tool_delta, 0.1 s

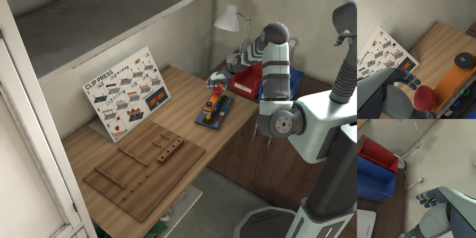R 760 774 1285, 0 100 0, -30 0 95, 81, tips 13 -10 103, 18 89 104, 3 90 105, -11 90 102. L 181 938 1208, 0 100 -1, 90 -1 -44, 54, tips 12 -6 104, 20 -72 105, 6 -72 106, -8 -34 55. Base. Camera 1091, 0 69 73, 100 0 0

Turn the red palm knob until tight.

R500500500 L501505502t500500500i500499500m500500500r500500501 B500500500
